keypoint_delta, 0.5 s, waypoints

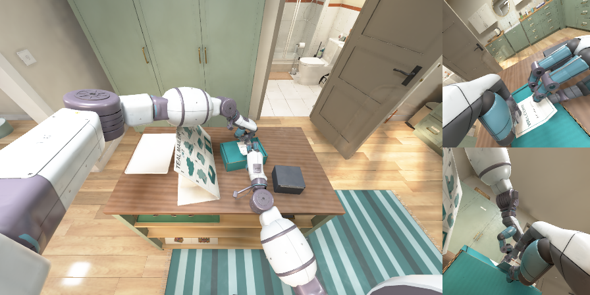R 141 590 518, 3 45 89, 2 -89 45, 26, tips 21 35 153, 30 81 155, 6 81 155. L 132 605 608, 1 100 0, -97 1 -23, 0, tips 30 -54 100, 26 -59 153, 8 -54 93. Base. Head 0 47. Camera 1546, 0 73 68, 100 0 0

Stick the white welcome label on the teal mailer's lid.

R500498496500496502500504498t500500500i500500500m500500500 L500505499498501501498501502t500498501i499498501m500500500 B500500500
